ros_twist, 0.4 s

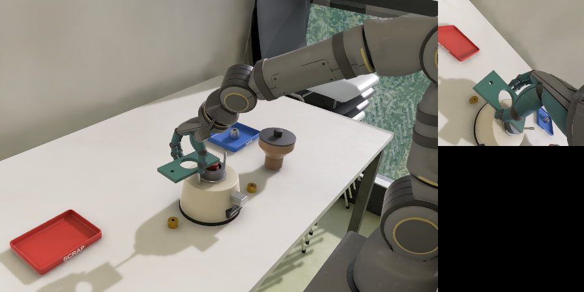R 472 69 895, -1 -1 -100, 99 -10 -1, 50, tips 13 7 105, 20 70 106, 5 70 105. Base. Camera 27 594 1334, 50 -71 -50, -79 -61 6

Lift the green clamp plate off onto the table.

twist: {linear: {x: -0.110, y: 0.119, z: -0.119}, angular: {x: -0.01, y: 0.00, z: -0.33}}
gripper: {position: 0.036}
thumb: {thumb_x: 0.000, thumb_y: 0.000, thumb_z: 0.000}
index: {index_x: 0.000, index_y: 0.000, index_z: 0.000}
middle: {middle_x: 0.000, middle_y: 0.000, middle_z: 0.000}
cmd_vel: {linear: {x: 0.000, y: 0.000}, angular: {z: 0.000}}
